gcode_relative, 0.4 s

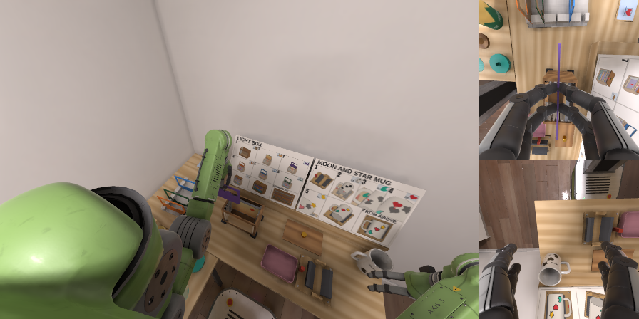R 364 -385 1044, 0 0 -100, 0 100 0, 126, tips 18 -74 147, 18 74 147, -18 74 147, -18 -74 147. L 468 296 1080, -1 1 -100, 100 2 -1, 0, tips 18 5 146, 18 -8 146, -18 -8 146, -18 5 146. Base. Head 26 45. Camera 106 35 1684, 63 31 -71, 43 -90 0

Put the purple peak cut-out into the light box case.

T2 G91 G1 X8.6 Y-81.1 Z-3.0 A-0.1 B-0.2 C-1.1 S0.0
